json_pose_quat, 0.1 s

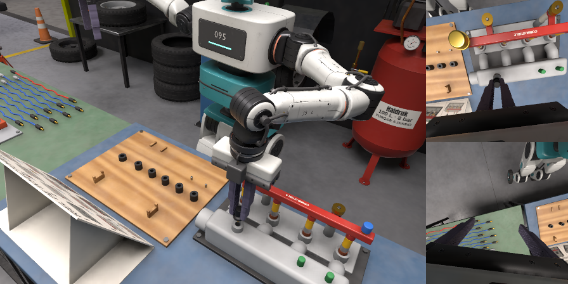R 350 -460 308, 0 0 -100, 26 97 0, 128. L 522 398 139, 0 0 -100, -13 99 0, 17. Base. Camera 897 636 651, -61 -53 -60, -67 74 4
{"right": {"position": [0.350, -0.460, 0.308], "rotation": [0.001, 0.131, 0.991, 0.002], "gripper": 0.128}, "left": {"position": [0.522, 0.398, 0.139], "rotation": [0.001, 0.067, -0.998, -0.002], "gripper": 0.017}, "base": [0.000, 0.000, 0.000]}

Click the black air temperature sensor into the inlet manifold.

{"left": {"position": [0.522, 0.398, 0.126], "gripper": 0.000}}
